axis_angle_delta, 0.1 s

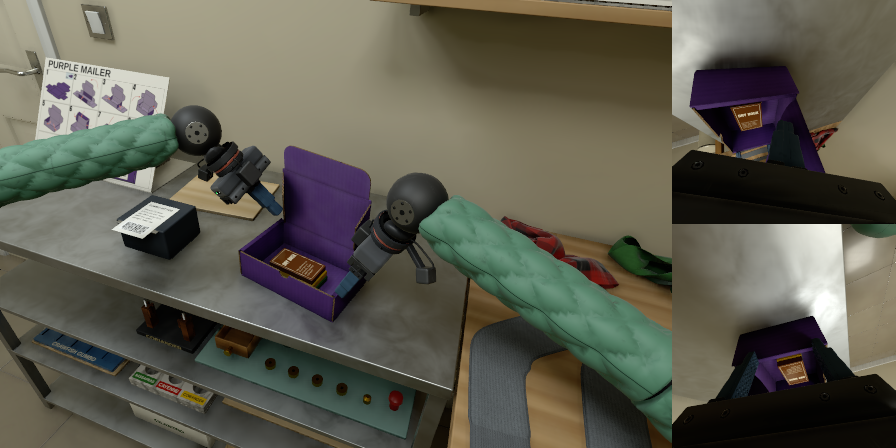R 763 -3 74, 8 41 -91, -98 22 1, 75. L 842 197 120, 23 -60 -77, 88 -21 42, 0. Base. Camera 242 -136 563, 78 26 -57, 35 -94 5

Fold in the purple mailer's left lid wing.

right position: 0.1 0.3 -1.5; rotation: -0.70 -0.45 -0.55 1.3; gripper: 7.5
left position: 0.1 -1.5 0.1; rotation: -0.42 -0.90 -0.08 4.5
base: 0.0 0.0 0.0
